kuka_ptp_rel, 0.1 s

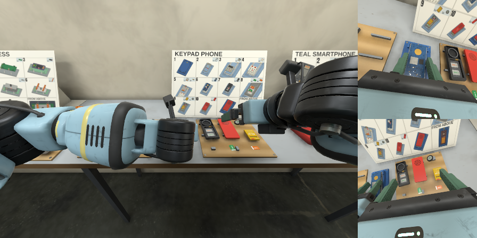R joints 116 42 -51 131 -128 108 67, 551 -194 115, 75 0 -67, 0 -100 0, 110. L joints 134 16 -92 112 -140 94 95, 595 6 37, 82 0 -57, 0 -100 0, 47. Torso joints 208. Base. Head 0 35. Camera 263 0 315, 82 0 -58, 0 -100 0

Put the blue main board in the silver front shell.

L: GRIP(62.0)
